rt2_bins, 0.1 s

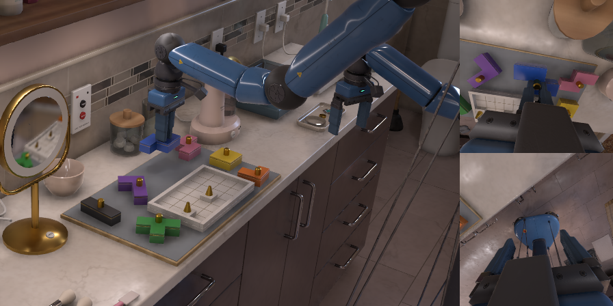R 387 -51 992, 0 0 -100, 0 -100 0, 94. L 598 383 968, 1 0 -100, 38 -92 0, 14. Base. Camera -807 1382 1783, 68 -59 -44, -61 -78 10

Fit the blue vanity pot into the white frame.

0 128 128 128 128 128 128 0 113 123 131 128 129 127 255 128 128 128
